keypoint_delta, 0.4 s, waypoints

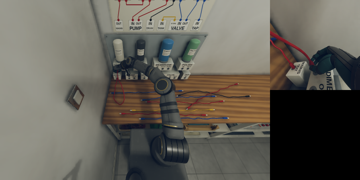R -156 533 622, -14 89 44, -98 -17 3, 9, tips 11 29 104, 20 51 105, 5 51 105. Base. Head 0 52. Camera 1536, 0 79 61, 100 0 0

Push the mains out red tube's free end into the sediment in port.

R498500508493498501510501501t503513496i499493497m500493497 B500500500
